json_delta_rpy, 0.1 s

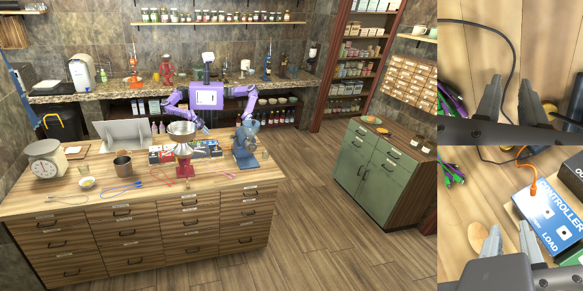R 591 30 108, 12 67 -73, 98 -19 -1, 27. L 577 353 49, -2 0 -100, 100 4 -2, 26. Base. Camera 2428 117 1128, -85 0 -53, 0 100 1

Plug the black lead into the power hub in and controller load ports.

{"left": {"position": {"x": 0.5, "y": 2.7, "z": -5.1}, "rotation": {"roll": -0.1, "pitch": -0.1, "yaw": 0.5}, "grip": 0.23}}
